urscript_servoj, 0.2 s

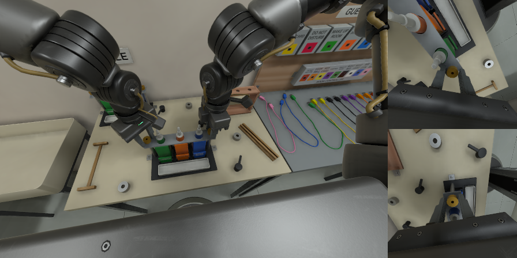R joints 126 15 -110 133 -59 19 110, 372 -109 941, 0 0 -100, -99 -13 0, 31. L joints 126 15 -111 133 -59 19 -110, 370 113 941, 0 0 -100, -68 73 0, 31. Torso joints 629. Base. Camera 122 -10 1315, 58 -9 -81, -15 -99 0
servoj([2.2046, 0.2578, -1.9270, 2.3149, -1.0247, 0.3342, 1.9125]) # right
rq_move(184) # right
servoj([2.2072, 0.2657, -1.9301, 2.3279, -1.0238, 0.3300, -1.9168]) # left
rq_move(183) # left
set_torso([0.629])
set_base([0.000, 0.000, 0.0000])

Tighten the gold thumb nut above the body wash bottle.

servoj([2.2101, 0.2553, -1.9295, 2.3139, -1.0210, 0.3375, 1.3591]) # right
servoj([2.2092, 0.2695, -1.9267, 2.3282, -1.0257, 0.3348, -1.3654]) # left
set_torso([0.628])
